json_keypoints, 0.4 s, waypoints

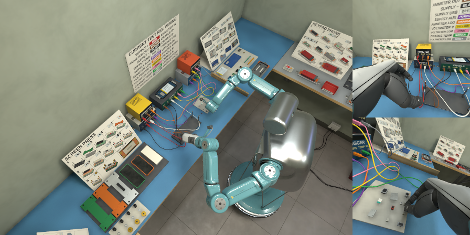R 549 -211 27, 32 -13 -94, -46 -89 -4, 0, tips 15 39 124, 17 50 125, 6 44 68. L 578 172 227, 19 -54 -82, -95 -33 -1, 32, tips 15 -14 125, 15 -79 125, 6 -43 74. Base. Camera 377 802 1474, 22 -49 -85, -92 -40 -1
{"right": {"points": [510.7, -195.8, 139.4, 553.1, -202.0, 26.9, 543.9, -219.8, 26.2], "thumb": [14.7, 38.8, 123.8], "index": [17.2, 50.5, 125.4], "middle": [6.5, 43.7, 68.1]}, "left": {"points": [555.2, 237.3, 325.0, 553.7, 163.9, 226.6, 602.7, 180.9, 226.9], "thumb": [14.8, -14.4, 124.7], "index": [15.4, -79.3, 125.5], "middle": [6.0, -43.2, 74.2]}, "base": [0.0, 0.0, 0.000]}

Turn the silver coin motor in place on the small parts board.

{"right": {"points": [514.3, -190.1, 140.4, 556.8, -196.3, 27.9, 547.6, -214.0, 27.2], "thumb": [15.6, 43.2, 122.9], "index": [17.8, 47.0, 124.4], "middle": [6.4, 43.7, 68.0]}, "left": {"points": [555.5, 237.2, 324.8, 553.9, 163.9, 226.3, 603.0, 180.8, 226.6], "thumb": [14.9, -14.7, 124.7], "index": [15.5, -78.9, 125.4], "middle": [6.0, -43.2, 74.3]}, "base": [0.1, -0.1, 0.000]}
